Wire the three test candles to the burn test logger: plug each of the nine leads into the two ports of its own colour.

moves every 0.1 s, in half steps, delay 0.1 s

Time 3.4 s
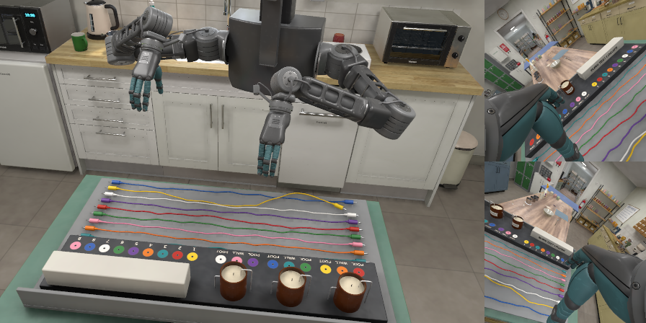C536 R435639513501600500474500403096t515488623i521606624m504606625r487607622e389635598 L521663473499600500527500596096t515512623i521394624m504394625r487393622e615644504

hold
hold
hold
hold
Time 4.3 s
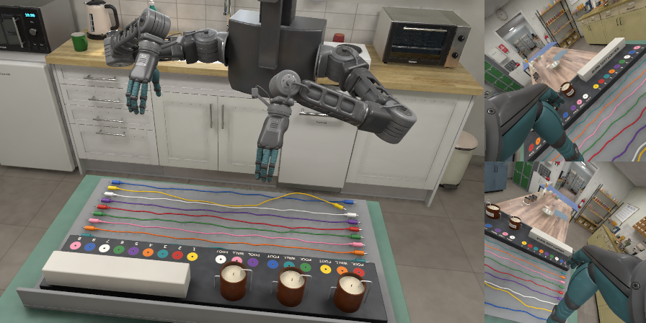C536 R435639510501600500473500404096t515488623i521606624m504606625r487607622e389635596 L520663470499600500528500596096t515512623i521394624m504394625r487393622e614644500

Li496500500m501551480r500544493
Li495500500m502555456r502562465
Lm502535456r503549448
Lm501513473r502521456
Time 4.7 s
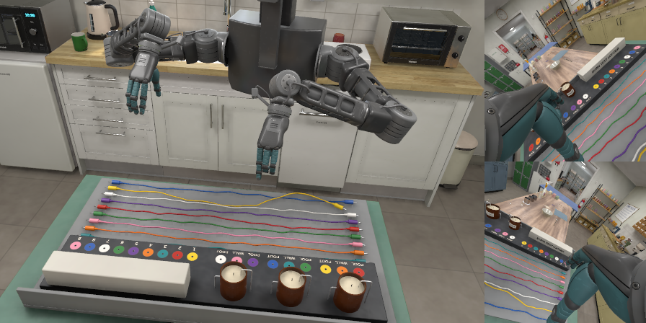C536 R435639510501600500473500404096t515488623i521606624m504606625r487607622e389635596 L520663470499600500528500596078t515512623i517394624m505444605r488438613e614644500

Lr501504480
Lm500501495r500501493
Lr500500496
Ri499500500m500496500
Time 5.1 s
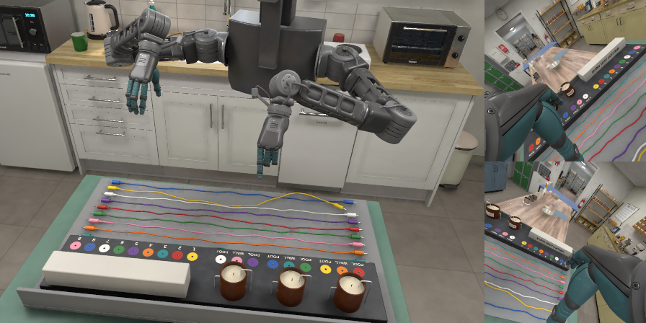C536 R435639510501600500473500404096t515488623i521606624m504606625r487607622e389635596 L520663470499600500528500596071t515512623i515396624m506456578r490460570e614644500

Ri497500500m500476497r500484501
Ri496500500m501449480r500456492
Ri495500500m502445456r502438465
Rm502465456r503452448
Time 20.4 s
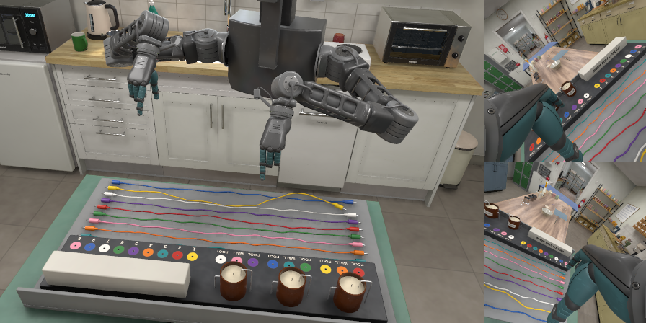C536 R433641508501600500473500404059t515495625i515593626m506544575r490540567e389636596 L522664469499600500528500596059t515505624i515405627m506456575r490460567e616644501

R458558438503498518500t500509500i500489500 L570530468497496482500t500487500i500507499
R459558435503496522500t500510500i500489500 L571532467497496478500t500487500i500512500
R459560437504496526500t500510500i500489500 L570532470496496474500t500488500i500513500
R459558437504494526500t500509500i500488500 L572530469496496474500t500490500i500512500
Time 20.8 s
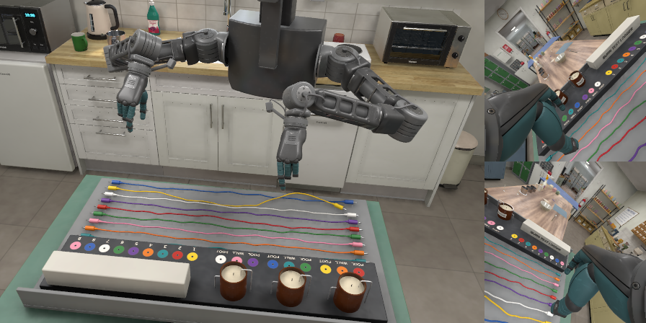C536 R425652496490599502475500403039t515507625i515579626m506544575r490540567e390640590 L536670463510599498526499597038t515489624i515415625m506456575r490460567e624645504

R459560437504494526500t500509500i500488500 L572532469496494474500t500491500i500512500e529492514
R458560438503496524500t500509500i500494500 L572534469495494476500t500492500i500512500
R459560437503496524500t500510500i500496500 L570534470495496476500t500491500i500505500
R460562439503496524500e515514468 L568536470497496476500t500497500i500505500
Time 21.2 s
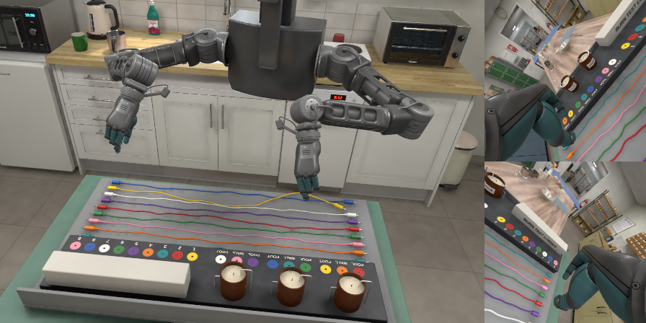C536 R416664483472596505479499402021t515519625i515566626m506544574r490540567e393644583 L551676456528596496522498598019t515477624i515431626m506456574r490460567e630644507

R461564441504496526500t500510498i501487497m500500499r500500498e516510466 L569540472496494474500t500496500
R459566444502496527500t500505499i500499499m501500500r500500499 L567544473494494475500t500497499i500505499r500500499
R461570447504494526500m500499500 L566548475494496475500t501489497i501512497m500500497r500500497
R462572451503494524500i499506501m500500501r500500501 L562552478495496476500t500499500i499500500m500500499r500500499
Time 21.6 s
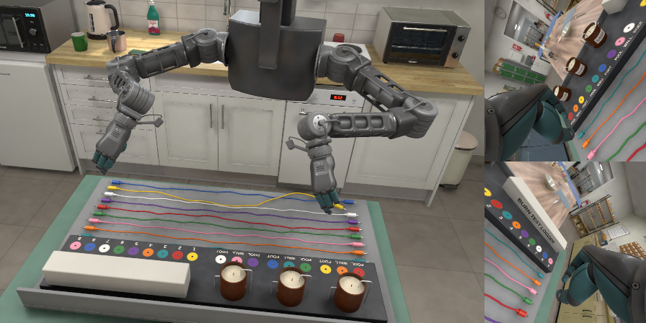C536 R407677471456589507482498402007t515529624i516558624m506544574r490540565e397647575 L566684450544589494518497598011t515472624i516436625m506456574r490460566e634645510

R461576456503494524500 L559560482497496476500i499497501m500500501r500500501
R463580461503496524500 L554566485497496476500m500500502
R469586474503496524500 L545570490494496475500e496516501
R474586485503494524500m500500499 L538572494494494475500
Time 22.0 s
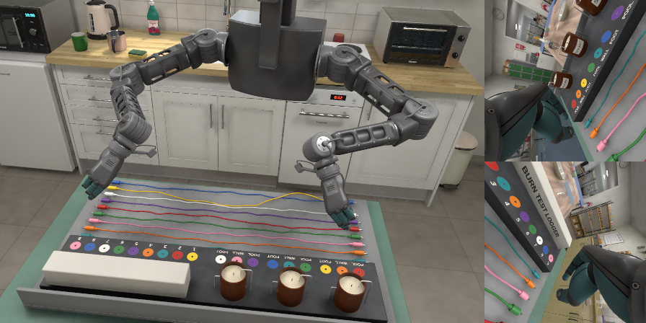C536 R399692462441580508486499401010t515529624i515564625m506544575r490540566e401652570 L578696446559580493515497599009t515470624i515437625m506456574r490460566e636648512

R478580496504494526500 L529566497494494475500
R484568501504494526500 L523556499497496476500
R490554501503496524500 L518546498497496476500
R494542500503496522500e512512492 L514534498495496476500
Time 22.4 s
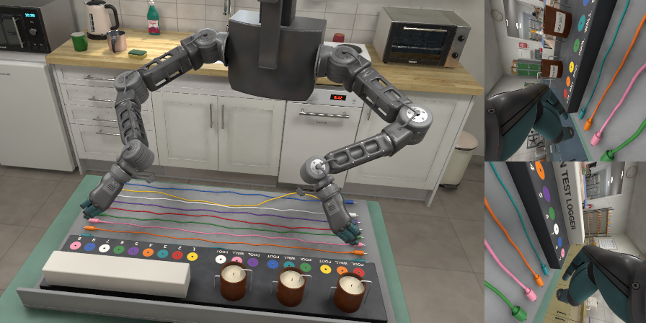C536 R393708460427568507489500401010t515529624i515564625m506544574r490540566e405658567 L586709445573568493511499599009t515470624i515436626m506456575r490460566e633652511

R494528500502496518500 L508526500497496482500
R494518502502498514500 L506516500498498488500
R498512501 L502510499
R500506500 L502504499499500498500
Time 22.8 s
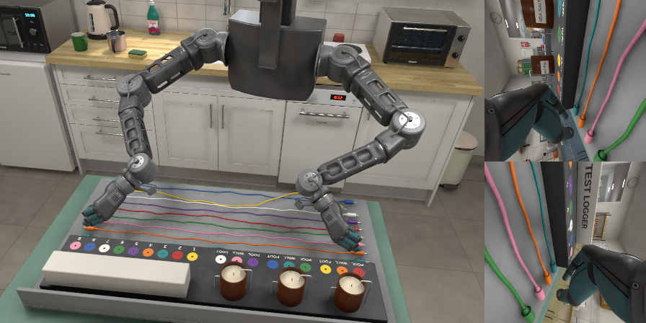C536 R392714460419558507492500400010t515529624i515564625m506544574r490540566e407660566 L588714445581558494508500600009t515470624i515436626m506456575r490460566e629655510

hold
hold
hold
R506514492500498500500 L501514497499498498500
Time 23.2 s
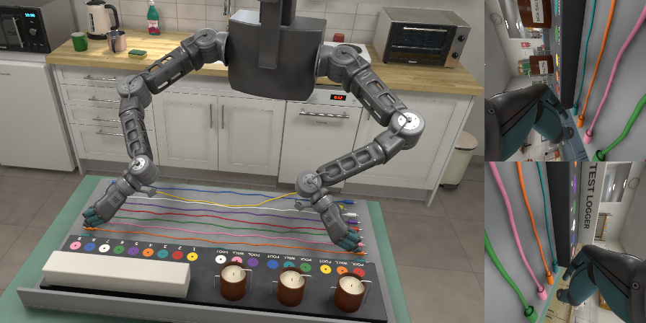C536 R392714460418557507492500400010t515529624i515564625m506544574r490540566e407661566 L588715445582558494508500600009t515470624i515436626m506456575r490460566e629656510

R508528487 L501528497
R509538489 L500536500500498500500
R503534497t500503500i500498500 L500532500t500499500i500501500
R500526500i501496499r500500499 L500524500t500494499i501506499m500500499r500500499
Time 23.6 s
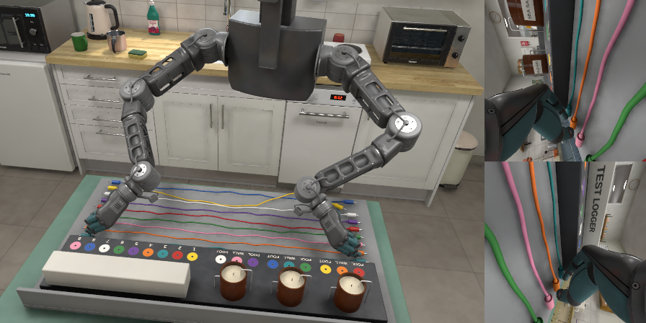C536 R393720458418557506493500400010t515529624i515564625m506544574r490540566e410663564 L589720445582557495506500600009t515470624i515436626m506456575r490460566e627658510

R498518501t500509498i501491498m500500497r500500497 L500518500t500499500i500501500r500501500
Rt501515495i502486495 Lt500494499i501505499r500500499
Rt501515495i502488496m500500497r500500497 Lt500501500i500498500r500500501
R502514506502500499500t502513496m500500497r500500497 L501504502t500497501i500503501m500500501
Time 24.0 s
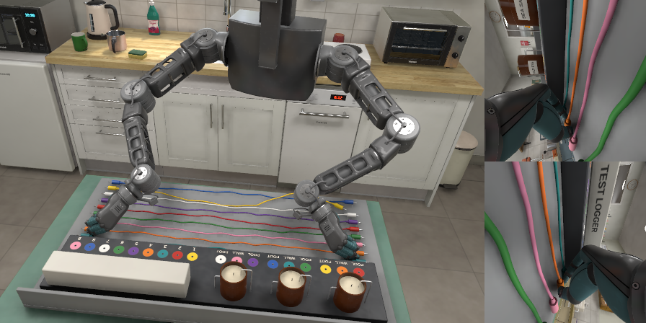C536 R393721458418557505493499400000t515535623i516556623m506544571r490540564e410664564 L588722444582557495506500600004t515467624i516440625m506456574r490460566e626659510

Rm500500497r500500497 Lt501498499i501502499r501500500
Rm500500497r500500497 Lt501491497i501508497m500500498r500500497
Rm500500497r500500497 Lt502484494i502513494m500500497
Rm500500497 Li503514495r500500497
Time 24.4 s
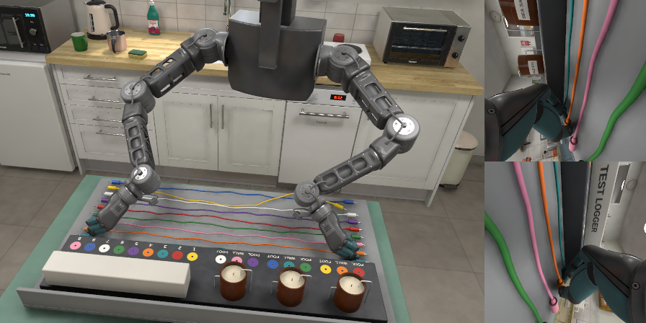C536 R393721458418557505493498400000t514535623i516556623m507544568r490540560e410664564 L589722444582557495506501600002t515466624i516441625m506456573r490460565e626659510

Rm500500497r500501498 Li503515495m500500497r500500497
Lm500500497
Rt504512496m500500497r500501498 Lm500500497r500500497
Lm500500497r500500497
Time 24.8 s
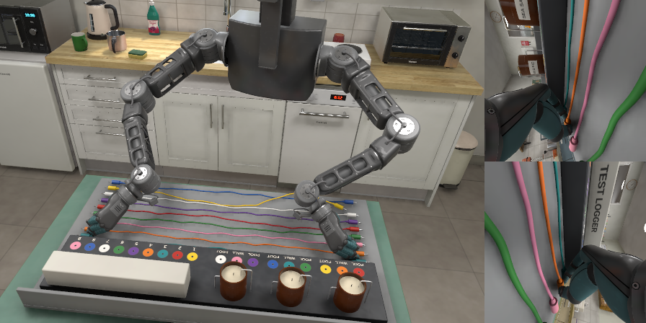C536 R393721458418557505493498400000t514535623i516556623m507544565r490541558e410664564 L589722444582557494506501600001t515465623i516442625m506456570r490460561e626659510

hold
R502512506t503515495i502488495m500501499r499502499 L499504504t502484494i502517493m500500497r500499497
R506502505t504517494i503486494 L497494505t502482493i503519492m500500497
R511486503501500497500t504519494i503484494 L497480505501500502500t503480493i504520491m500500497
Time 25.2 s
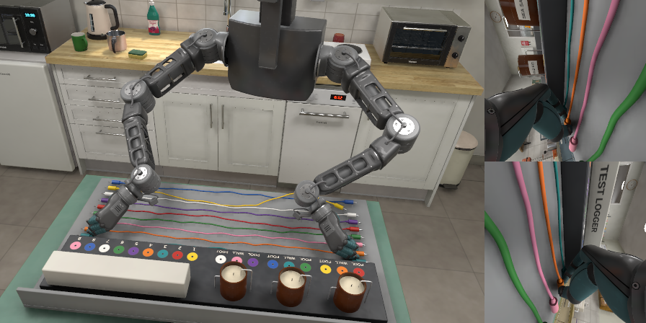C536 R393721458418557505493499400000t514536623i516556623m507545563r490542556e410664564 L588722444582557494506501600001t515465623i516442625m506456566r490459558e626659510

R521456500496504493500i503483493 L496456501496496508500t502484495i503517493m500500497r500499499e510478497
R526432496490510487500t503513495i502486494 L497440499492492515500t502491497i500511496m500499498r500499499e516472499
R525412492483516480500t502513495 L497428497488488523500t503493498i497509497r500499499e522472504
R524410490480520475500t500497503i499504503m499499512r501497511 L497426497486484529500i500508497r500499499e525474507
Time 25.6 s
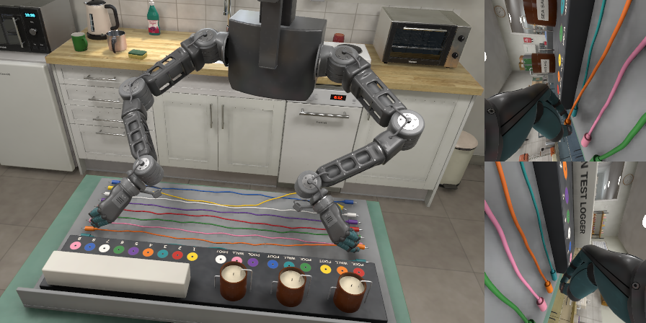C536 R397712458422562506488495401000t515542622i518552622m507545562r489543556e409662564 L588713445578563495503504600002t514465624i517442625m506455563r490458556e628656509

R524428490482516476500t500498503 L497438497489486526500
R515464493t500499502i498502502 L499468498494492514500
Rt501503501i500497501m500500503
R500500500500502500500i500496500
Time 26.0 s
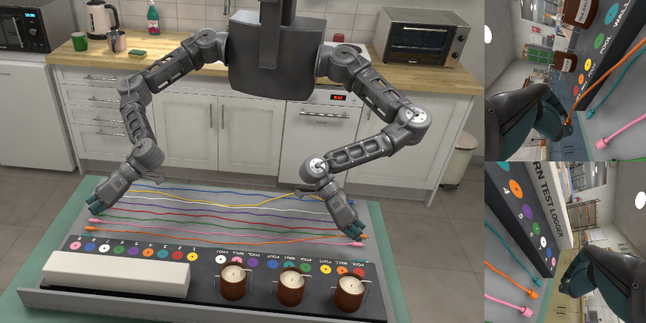C536 R401700456431572506478488403000t515541624i516555626m506544574r490540566e408659563 L587704444568573496494510599003t515466624i516442625m507455563r490457556e632652511

Rt501504499i501496499
Rt501512496i502488496m500500498r500500498
Rt501509497i501493498m500500497r500500497
Rt500503499i500499500m500500497 L500500500
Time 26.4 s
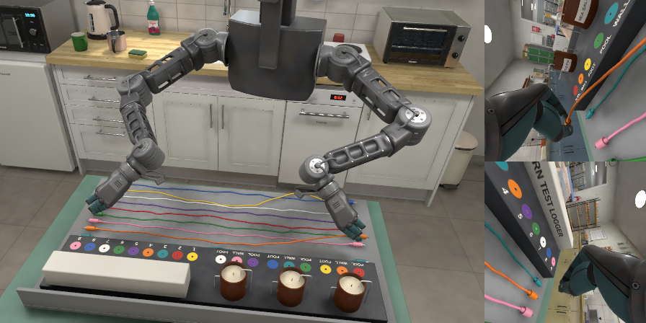C536 R401700456431573507478487403000t515541625i517551625m506544573r490540565e408659563 L587704444568573496494510599003t516466624i516442625m507455563r490457556e632652511

Rt500502499i500501500
Rt501505498i501497499m501500500
R500500500i501496499
Rt500504499i500499500
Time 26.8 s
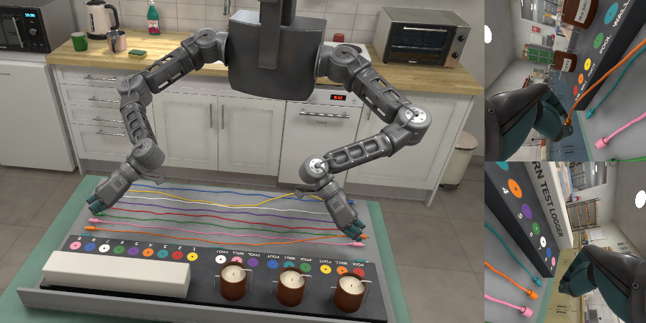C536 R401700456431572507478488403000t515540625i517551625m507544571r490540564e408659563 L587704444568573496494510599003t516466624i516442625m507455563r490457556e632652511

Rt500504499m499500501r500500501
Rt501506498i501496499m499500500r500501500
Rt501506498m500500499r500501499
Rm500500498r500501498
Rm500500498
Rm500500498r500500498
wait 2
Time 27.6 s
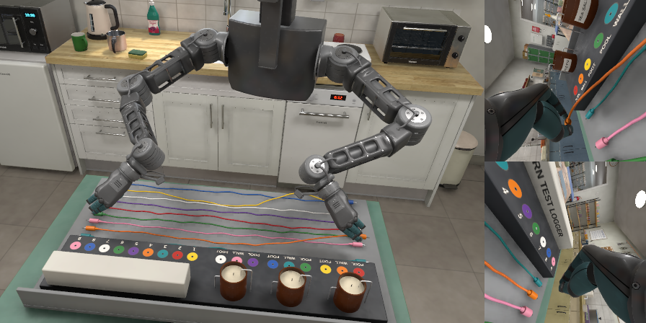C536 R401700456431572507478488403000t515541625i518552626m506544569r490541561e408659563 L587704444568573496494510599003t516466624i516442625m507455563r490457556e632652511

Rt500505498i500496498
hold
Rt500504498i500497499
Rt500501499i500502500m500500501r500500501
Rt500502499m500500503r500499503
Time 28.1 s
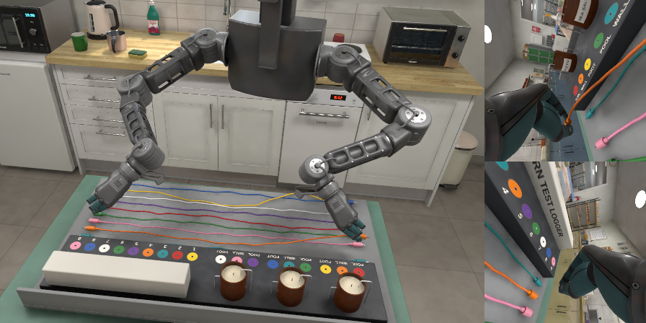C536 R401700456431572507478488403000t514539624i517550625m506544569r490541561e408659563 L587704444568573496494510599003t516466624i516442625m507455563r490457556e632652511

Rt500504499i500501500
hold
Rt501505499
Rt501504499
Rt501503499i500502500
Rm500500501r500500501
hold
hold
hold
Rt500504499i500501500
hold
hold
Ri500502500
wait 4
Rt501503498
hold
hold
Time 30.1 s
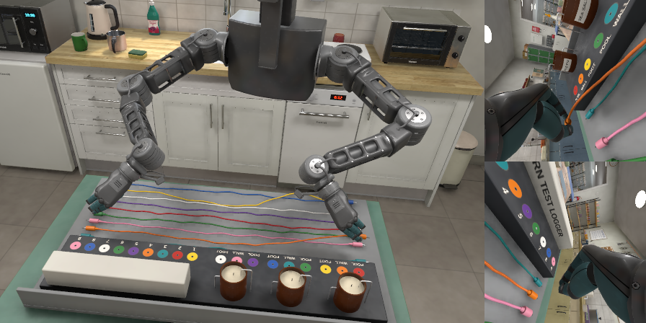C536 R401700456431572507478488403000t514539624i518550625m506544573r490540565e408659563 L587704444568573496494510599003t516466624i516442625m507455563r490457556e632652511

Rt500506498i500500499m500500499r500500499
R498504501t500505499m500500498
R490518503t500500499i500506501m500500499
R483534505501498502500t500491500i499514501m500500502r500500501
R478550509506494506500t500487500i498519502m500500503r500500502
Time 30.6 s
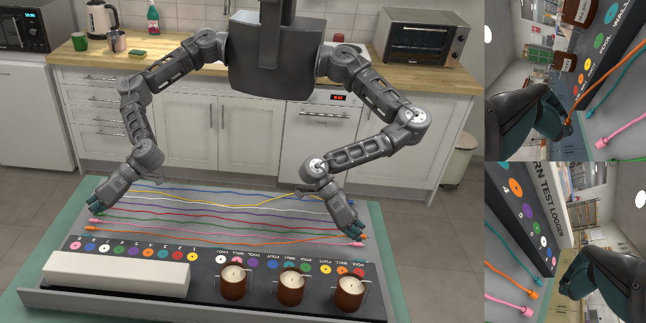C536 R400702456431572507478487403000t514538624i518550625m506544571r490540564e408659563 L587704444568573496494510599003t516466624i516442625m507455563r490457556e632652511

R476556510513488515500t501489501i498514500
R480552508517480520500t500495500
R485540507517478522500
R489528505514482519500t500501500i499500499
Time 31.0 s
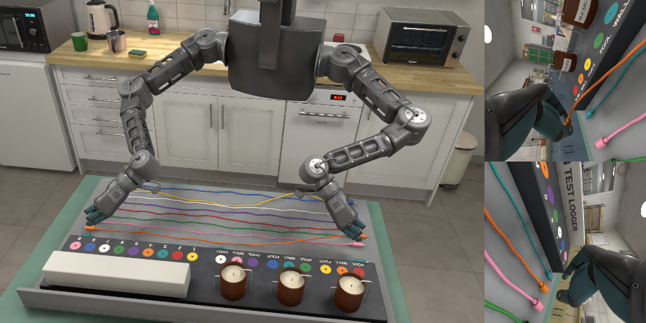C536 R396712458425566506486493401013t515527624i516567626m506544574r490540566e408662565 L587704444568573496494510599003t516466624i516442625m507455563r490457556e632652511

R493518504510488513500
R496510501i499500500
R496504501
hold
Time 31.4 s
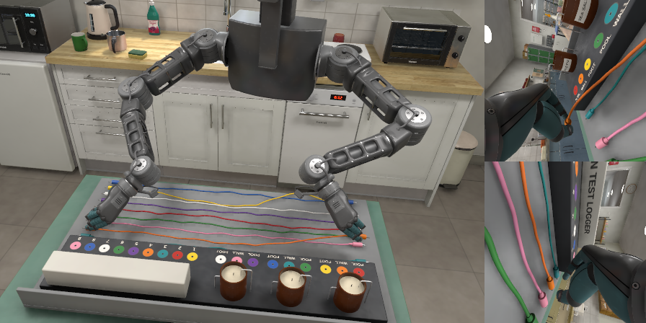C536 R394716459418558503496500400013t514528624i515567626m506544574r490540566e408662566 L587704444568573496494510599003t516466624i516442625m507455563r490457556e632652511

R500500500t501501500
hold
hold
R501508497
R501518497
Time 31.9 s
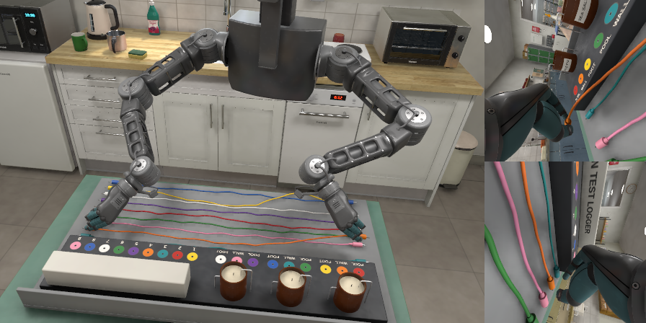C536 R394716459418558503496500400012t515528624i515567626m506544574r490540566e408663566 L587704444568573496494510599003t516466624i516442625m507455563r490457556e632652511

R503528497
R502530499t500503501i500497500
R502526499t500503500i501495499
R501520502t501510498i502489497m500500497r500500498
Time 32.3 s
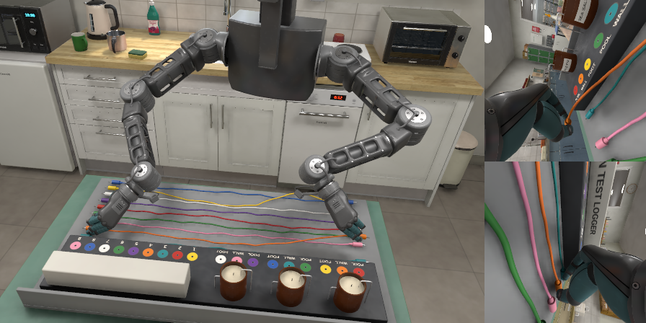C536 R394721458418558503496500400009t515530625i515565626m506544574r490540566e409664565 L587704444568573496494510599003t516466624i516442625m507455563r490457556e632652511

R500510500t500501500i500501500m499500500r500500501
Ri500501500m500500501r500500501
Rt500502499i500498499m500500501r499500500
R501504502502500499500t501509498i501492498m500500497r500500497
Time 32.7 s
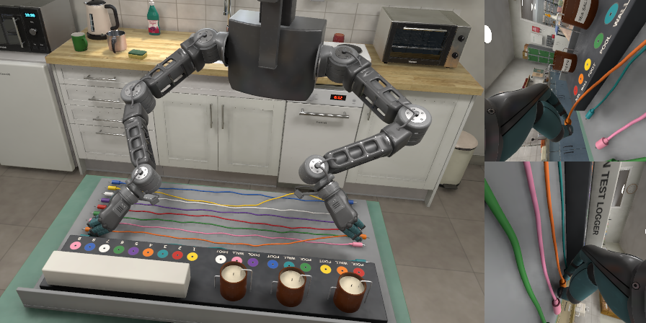C536 R394722458418558503496499400005t515533624i516561625m506544574r490540566e410665565 L587704444568573496494510599003t516466624i516442625m507455563r490457556e632652511

Rt502515495i502486495
Ri503486495m500500497r500500497
Ri503485495m500500497r500500497
Rt501512496m500500497
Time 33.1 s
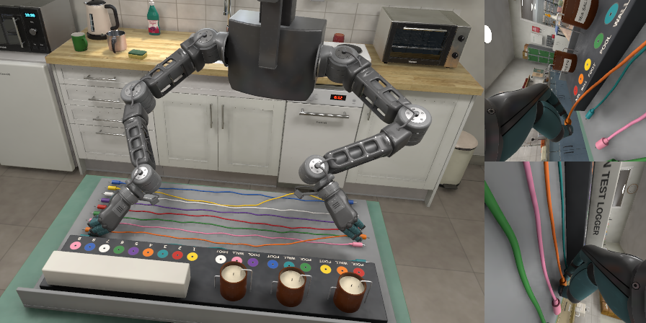C536 R394722458418558503496500400000t515536623i516560625m506544571r490540563e410665565 L587704444568573496494510599003t516466624i516442625m507455563r490457556e632652511

Rm500500497r500500497
Ri502485495m500500497r500501497
hold
Rt501513496i502484495m500500497r500501498
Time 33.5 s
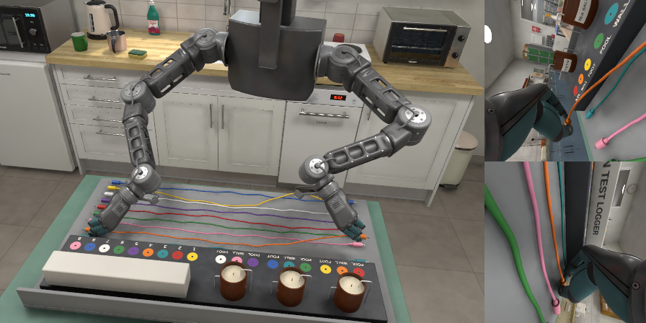C536 R394722458418558503496500400001t515536623i516560625m506544567r490541559e410665565 L587704444568573496494510599003t516466624i516442625m507455563r490457556e632652511

hold
Ri503484494m500500497r500501498
hold
hold
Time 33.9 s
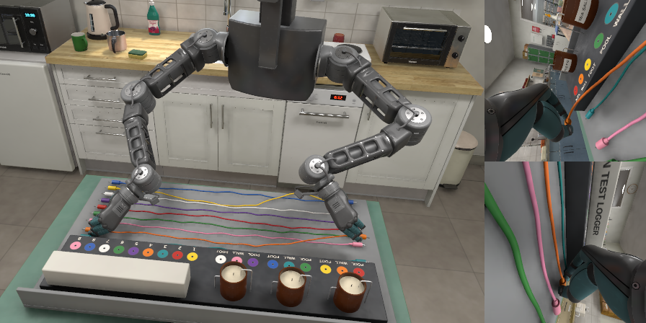C536 R394722458418558503496500400001t515536624i516559625m506544564r490542557e410665565 L587704444568573496494510599003t516466624i516442625m507455563r490457556e632652511

hold
R503492503e496490499 L499492503
R509478503t502518493i503480492m500501500r500501500e493484498 L494482502
R516448499494506494500t503516494i503483493 L492466500496496508500
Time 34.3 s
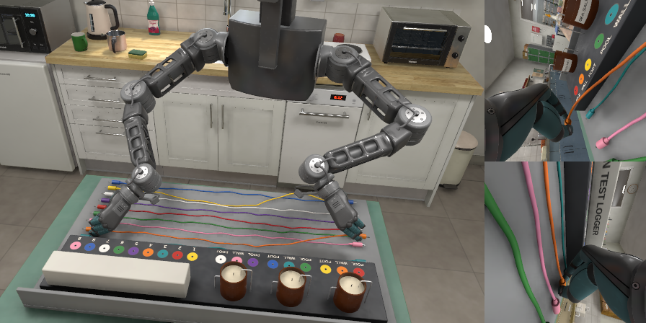C536 R395721458418558503496500400001t515535624i516559625m506544563r490542556e410665565 L586703444568573496494510599003t516466624i516442625m507455563r490457556e632652511

R523428493490510487500t502510497i502490497m500501499r500501499 L489454499494494514500
R524412490483516480500t502508498i502492498 L490448495489490520500
R526414490480518475500i500491497 L488448487489486524500
R531416484477522472500 L485454478487484527500
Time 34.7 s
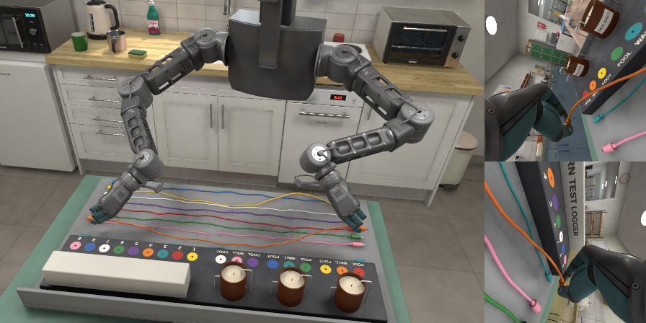C536 R399707457425566504488492401002t515535624i517559625m506545562r490543555e408661565 L584694444560580496488515598003t516466624i516442625m507455563r490457556e633650511

R535420479477522472500e506480479 L481460472487486527500
R544430472477522472500 L482466468485486526500
R547438469477520474500 L481470466486486528500
R552448465479520473500 L480474464486486528500
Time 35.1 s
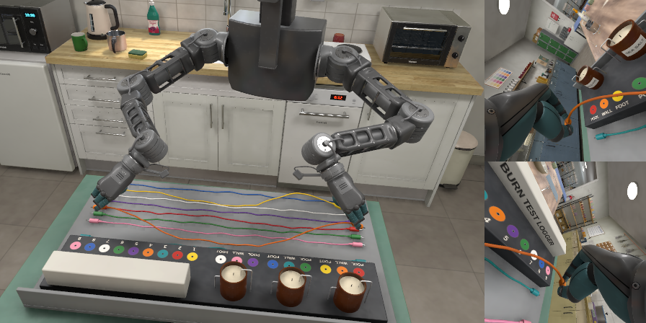C536 R407692453441580502470481407002t515535624i516559625m506545562r490543555e409657561 L580687438545589494474520594003t516466624i516442625m507455563r490457556e632649510

R553454462477520474500 L482478464487486527500
R555462460477522472500 L482482464487486527500e487496492
R552468459477522472500 L482484464486486528500
R554472458477520474500 L482486464485486526500
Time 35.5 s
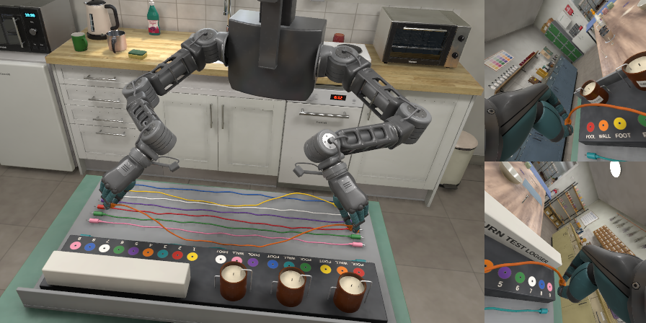C536 R419684445458591496452474416002t515535624i516559625m506545562r490543555e416657554 L575682430528596489461522589003t516466624i516442625m507455563r490457556e629649508

R552476459477520474500 L482494464485486526500
R554480458477520474500 L483502466486486528500
R554484458477520472500 L486514469486486528500
R555492460477520472500e542496472 L493528479487486527500
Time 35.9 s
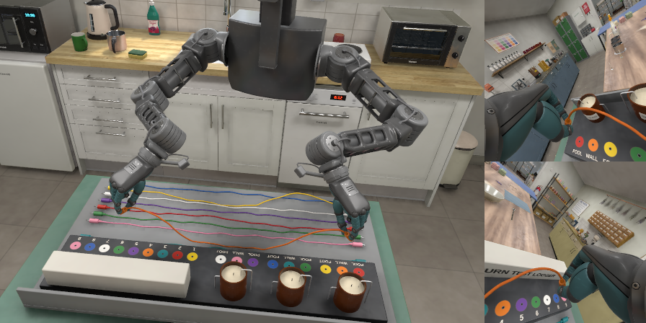C536 R431679436474596487436473428002t515535624i516559625m506545562r490543555e425657546 L571681423510598481448521582003t516466624i516442625m507455563r490457556e626650507

R551500463477520474500t501510497m500500501 L499540490487486527500
R545516469477520474500t501509497i501492497 L506548500486486528500
R537536476477520472500t501510497i502491497 L510550505485486526500
R516556491477520472500 L513552508485486526500e531518526
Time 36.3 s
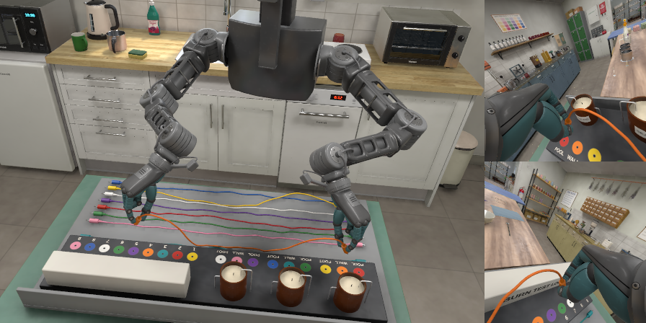C536 R441680428491596474421477443002t515535624i516559625m506545563r490543555e434657541 L570689420494596473436517575003t516466624i516442625m507455563r490457556e628655509

R499566504477522474500t501508497 L512550511486486528500
R488566514477522474500i501491497 L512544513487486527500
R488556516477520472500 L512538513487486527500
R486544515477520472500 L509530510487486527500
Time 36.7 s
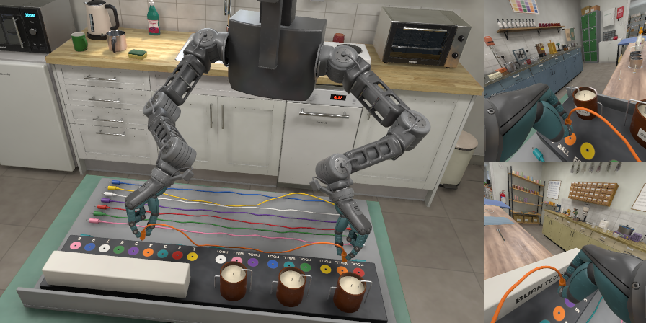C536 R442693429504591459410485459002t515535624i516559625m506545563r490543555e435666545 L572699422480590463426511566003t516466624i516442625m507455563r490457556e634659514

R488534514477520474500 L509524510487488525500
R492524513483516480500 L507516508489490520500
R493516511488510487500 L506512506492492515500
R497508505494504494500 L503506501
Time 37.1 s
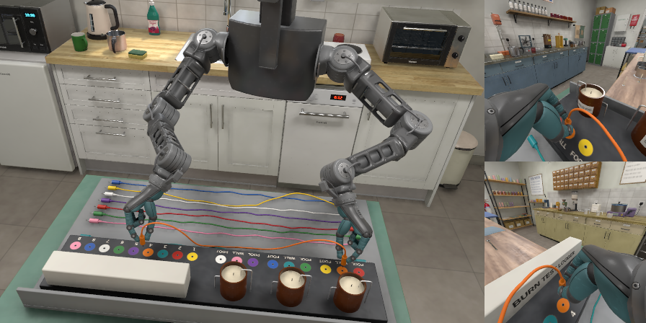C536 R440699431513583446404496472002t515535624i516559625m506545563r490543555e432674551 L574703424469583454420503559003t515466624i516442625m507455563r490457556e638662519

R501504502
hold
R500502500
hold
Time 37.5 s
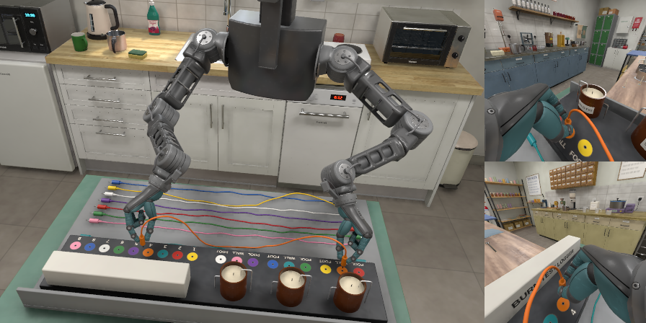C536 R440700431514582444404497473002t515535624i516559625m506545563r490543555e432676553 L574704424468582452419502559003t515466624i516442625m507455563r490457556e639662520

hold
hold
hold
hold
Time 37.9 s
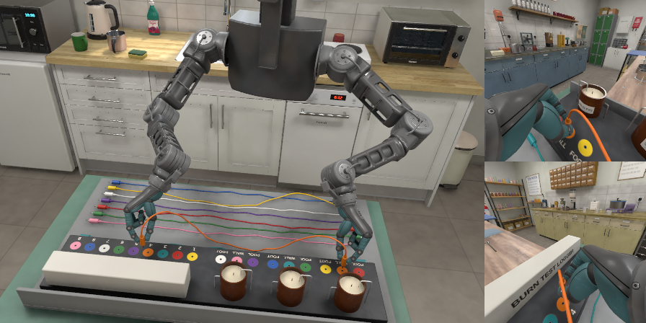C536 R440700431514582444404497473002t515535624i516559625m506545563r490543555e432676553 L574704424468582452419502559003t516466624i516442625m507455563r490457556e639662520

hold
R509510501504502499500e501496497 L500494494507500502500
R516522503506502498500 L500488487511500503500
R513524502 L500494487
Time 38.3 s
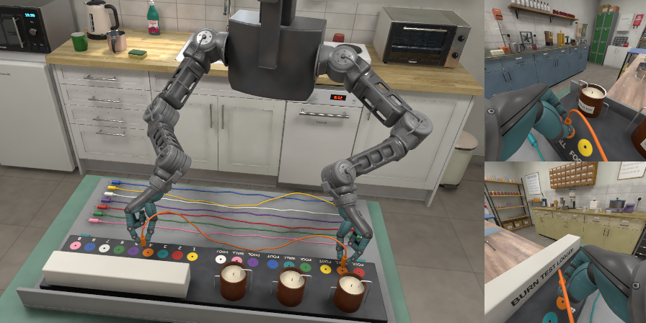C536 R441701432514583445404498473002t515535624i516559625m506545563r490543555e432676552 L574703423467583455419500559003t515466624i516442625m507455563r490457556e639662520

R505520503 L498506494
R501516502 L498516501
R501516502 L500516500
R500512500 L502514499
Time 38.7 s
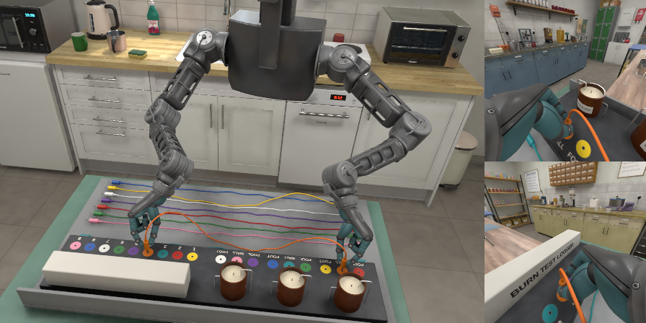C536 R442705432514583446404499474002t515535624i516559625m506545563r490543555e433676552 L573704422467584457419498559003t516466624i516442625m507455563r490457556e637662519

R500512500 L502510499
L500506500
L500504500
Rt501509498i501490497
